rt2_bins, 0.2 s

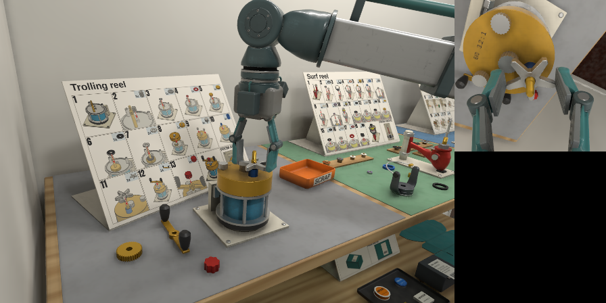R 537 -531 145, 0 0 -100, -49 87 0, 55. Base. Camera 846 -104 336, -48 -82 -32, -87 50 3

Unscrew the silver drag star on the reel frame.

0 128 128 128 128 128 207 131 128 128 128
